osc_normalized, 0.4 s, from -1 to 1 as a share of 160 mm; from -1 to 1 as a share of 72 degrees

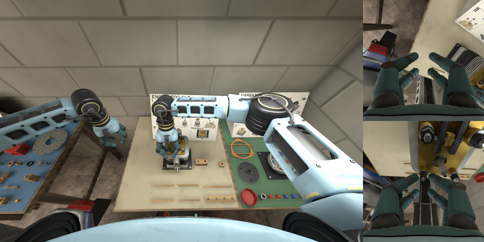R 353 55 1022, -34 -3 -94, 10 -100 0, 18, tips 18 -17 131, 19 17 131, -19 16 131, -19 -16 131. L 398 286 1051, -1 0 -100, 43 -90 0, 19, tips 19 18 131, 19 -17 131, -19 -17 131, -19 17 131. Base. Head 0 52. Camera 130 2 1526, 62 0 -79, 0 -100 0

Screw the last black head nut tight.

[0.024, -0.035, -0.002, 0.002, 0.002, 0.369, 0.84, 0.000, 0.041, 0.000, 0.000, -0.005, 0.002, 0.000, -0.039, -0.001, 0.000, 0.044, 0.000, 0.001, 0.000, 0.000, 0.000, 0.000, 0.000, 0.65, 0.000, 0.000, 0.000, 0.000, 0.000, 0.000, 0.000, 0.000, 0.000, 0.000, 0.000, 0.000, 0.000, 0.000, 0.000, 0.000, 0.000]
